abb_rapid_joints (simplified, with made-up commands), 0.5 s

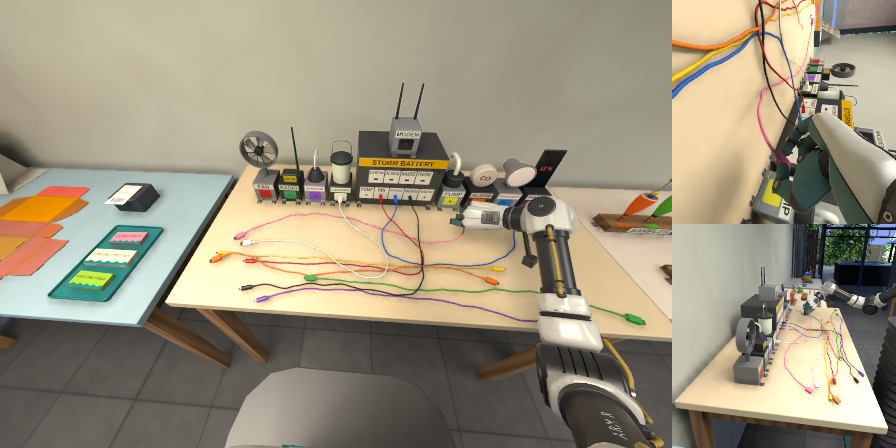R joints 32 35 84 75 -74 -107, 612 -353 68, 73 0 -68, 0 100 0, 3, tips 17 34 107, 19 59 108, 6 45 62, -10 42 56, -22 42 51. Torso joints 333. Base. Camera 95 2 582, 67 6 -74, 8 -100 -1
MoveAbsJ [31.7,35.1,84.2,74.8,-74.3,-106.9], v10, fine, tool0;
g_MoveTo 2.6;
Set_thumb [16.7,34.2,106.7];
Set_index [19.1,58.7,108.5];
Set_middle [6.4,44.9,62.4];
Set_ring [-10.0,41.9,56.4];
Set_little [-21.8,41.7,51.2];
Set_torso [332.7];
Set_base [0.0,0.0,0.0];

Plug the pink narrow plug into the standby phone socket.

MoveAbsJ [31.9,35.2,83.3,75.2,-74.2,-107.4], v60, fine, tool0;
g_MoveTo 0.0;
Set_thumb [19.8,54.5,94.0];
Set_index [22.3,39.6,95.0];
Set_middle [6.4,44.9,62.8];
Set_ring [-10.4,41.4,56.9];
Set_little [-21.2,41.0,51.4];
Set_base [4.7,-27.5,0.0];
